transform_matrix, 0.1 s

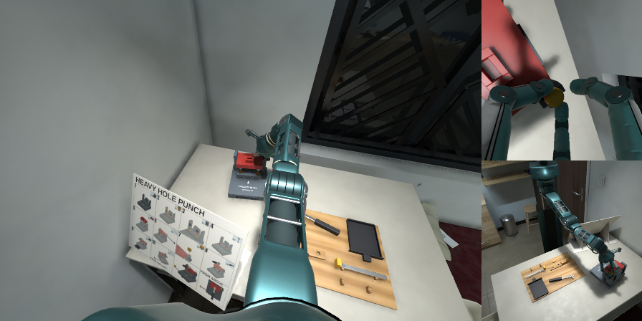R 684 309 155, 48 28 -83, 80 -54 28, 26, tips 0 -21 153, 18 10 152, -19 11 153. Base. Head 34 46. Camera 97 45 742, 58 39 -71, 56 -83 0
matrix: 0.367 0.796 0.482 0.684 0.794 -0.538 0.284 0.309 0.485 0.278 -0.829 0.155; gripper: 0.026; thumb: 0.000 -0.021 0.153; index: 0.018 0.010 0.152; middle: -0.019 0.011 0.153
base: 0.000 0.000 0.000
head: 0.596 0.794

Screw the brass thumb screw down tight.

matrix: 0.474 0.713 0.516 0.684 0.735 -0.644 0.214 0.309 0.485 0.278 -0.829 0.154; gripper: 0.023; thumb: 0.000 -0.021 0.152; index: 0.014 0.008 0.152; middle: -0.020 0.011 0.152
